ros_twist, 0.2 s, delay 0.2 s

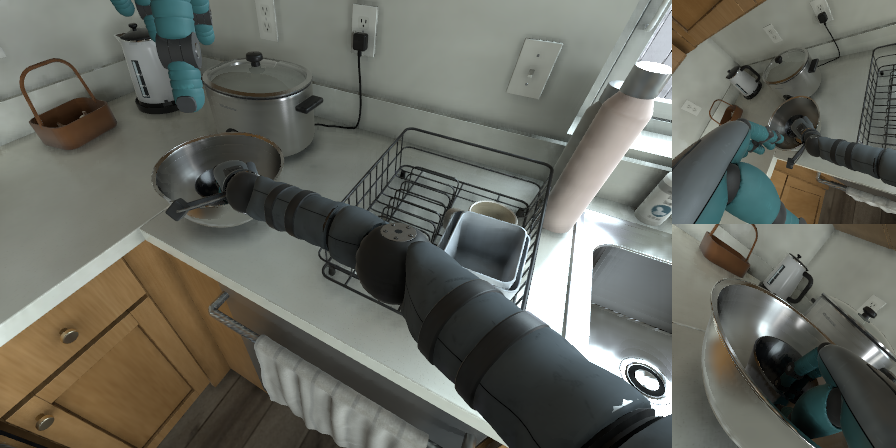R 696 57 62, 37 7 -93, 91 17 38, 0, tips 15 38 124, 25 52 125, 7 53 125, -11 43 56, -22 42 51. L 382 13 440, 0 0 -100, -100 0 0, 96, tips 15 12 123, 21 -106 124, 4 -106 125, -13 -107 122, -28 -104 102. Camera 134 -20 513, 69 -18 -70, -25 -97 0

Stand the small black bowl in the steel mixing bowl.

right_twist: {linear: {x: -0.020, y: -0.002, z: 0.109}, angular: {x: 0.00, y: 0.00, z: 0.00}}
right_gripper: {position: 0.007}
right_thumb: {thumb_x: 0.000, thumb_y: -0.015, thumb_z: 0.003}
right_index: {index_x: -0.006, index_y: 0.016, index_z: 0.001}
right_middle: {middle_x: 0.001, middle_y: 0.022, middle_z: -0.002}
right_ring: {ring_x: 0.000, ring_y: 0.000, ring_z: 0.000}
right_little: {little_x: 0.000, little_y: 0.000, little_z: 0.000}
left_twist: {linear: {x: 0.000, y: 0.000, z: 0.000}, angular: {x: 0.00, y: 0.00, z: 0.00}}
left_gripper: {position: 0.096}
left_thumb: {thumb_x: 0.000, thumb_y: 0.000, thumb_z: 0.000}
left_index: {index_x: 0.000, index_y: 0.000, index_z: 0.000}
left_middle: {middle_x: 0.000, middle_y: 0.000, middle_z: 0.000}
left_ring: {ring_x: 0.000, ring_y: 0.000, ring_z: 0.000}
left_little: {little_x: 0.000, little_y: 0.000, little_z: 0.000}
